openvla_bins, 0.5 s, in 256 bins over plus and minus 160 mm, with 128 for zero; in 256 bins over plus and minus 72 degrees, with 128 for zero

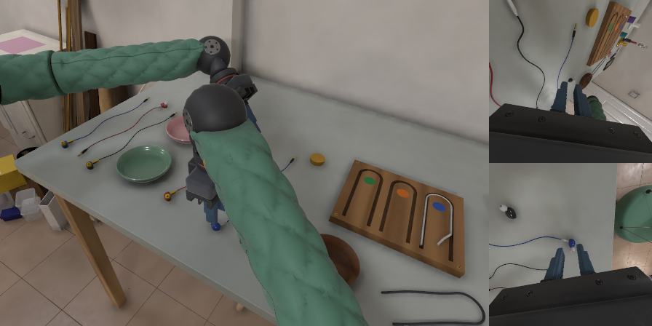R -52 89 555, -5 75 66, -43 58 -69, 25. L 18 -71 689, 46 88 -8, 55 -36 -75, 14. Camera 484, 6 -75 -66

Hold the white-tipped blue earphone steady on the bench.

123 132 130 128 129 129 57 127 129 127 127 130 126 32
